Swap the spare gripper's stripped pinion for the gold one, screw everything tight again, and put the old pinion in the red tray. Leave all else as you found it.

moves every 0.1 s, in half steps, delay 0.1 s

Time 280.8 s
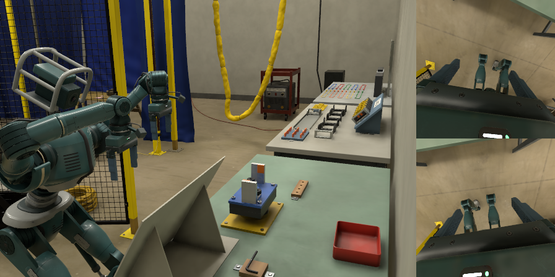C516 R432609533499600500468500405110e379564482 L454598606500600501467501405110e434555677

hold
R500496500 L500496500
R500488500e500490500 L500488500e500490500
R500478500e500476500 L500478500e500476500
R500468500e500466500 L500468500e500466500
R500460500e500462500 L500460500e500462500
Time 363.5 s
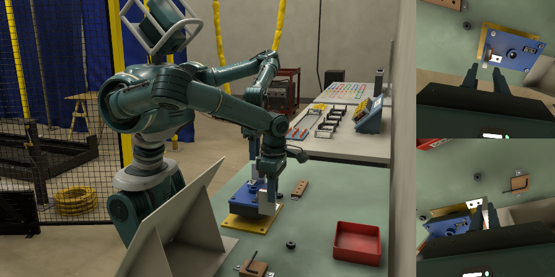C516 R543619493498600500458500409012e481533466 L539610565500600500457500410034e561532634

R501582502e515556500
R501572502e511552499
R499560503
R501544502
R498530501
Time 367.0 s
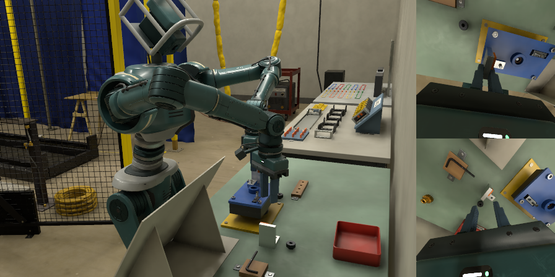C516 R540616494499600500465499594035e479531465 L539621565500600500457500410011e562538632

R497490504498604501500e497498499
R496492502500604500500e493502494
R496492500500604500500e496492500
R496490502500604500500e498482505
R495492504500602500500e497498499
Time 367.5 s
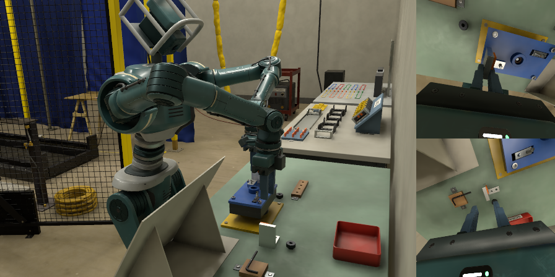C516 R539614494499600500559501581035e478529465 L539621565500600500457500410011e562538632

R496492502500594500500e496504495
R496494500498578501500
R498496501498546501500
hold
hold
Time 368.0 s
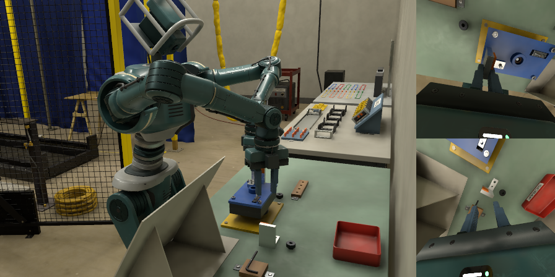C516 R539612495498600499596502527035e477528465 L539621565500600500457500410011e562538632

hold
L500486500
L500472500
L500464500
L502464504
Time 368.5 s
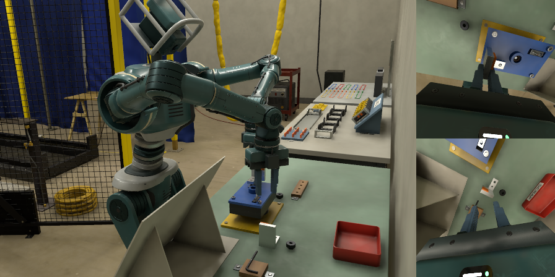C516 R539612495498600499596502527035e478528465 L539617565500600500457500410011e562537632

L512468530e493480536
L523476560e490484573
L534486583e484496598
L538498595e477508608
L532522582e479522587
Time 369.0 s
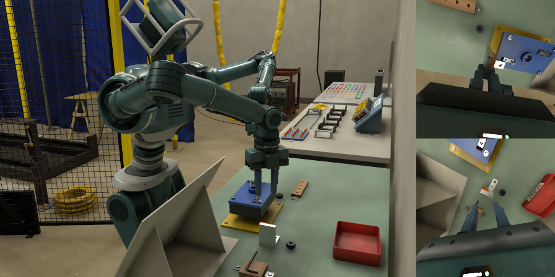C516 R539612495498600500596502527035e478528465 L545611579500600499457499410011e559533647

L523548560e486528555
L512568530e499532518
L506576508e508534489
L502580499e513534481
L500578500
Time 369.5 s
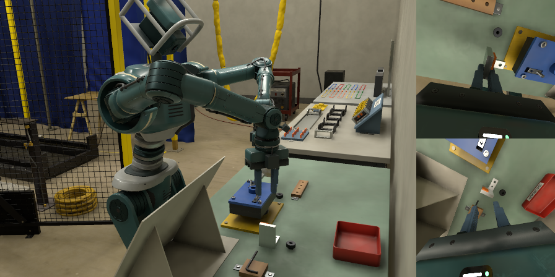C516 R539612495498600499596502527035e478528465 L549627590500600500457500410011e557541659

L500568500
L500556500
L500540500
L500526500
L500512500
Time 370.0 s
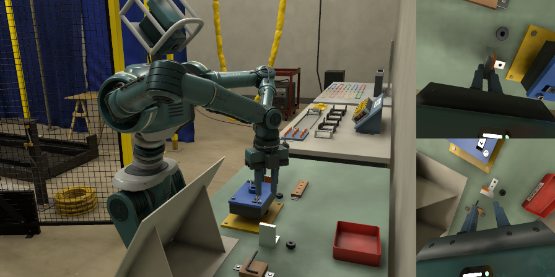C516 R539612495498600500596502527035e478527465 L549642590500600500457500410011e560550655

hold
L500504500
hold
R498500505500500500487 L500504500500500500524
R489506534
R481512568
R470518598
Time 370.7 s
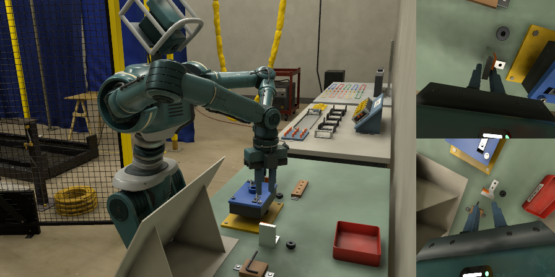C516 R538613498498600499596502527023e478527466 L549643590500600500457500410023e560551654

R457522612
R437526607
R426530592503500501500 L500494500
R434538566 L500464500
R452544540e525510519 L499430498500504500500e492460517
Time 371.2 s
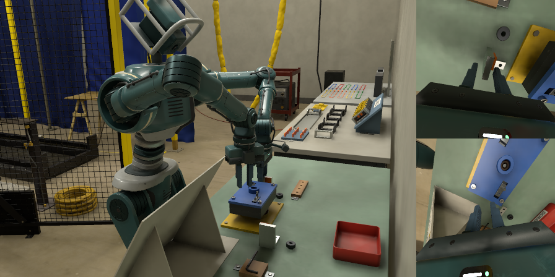C516 R524619525499600499596501527022e487525473 L549643590500600500457500410035e560551655

R475530518 L499406494500522500500e491448513
R492512506 L500404487500544500487e492448511
L503436479501572502500e498466492
L504474471501594502500e506484471
L505496469500604500500e509492467
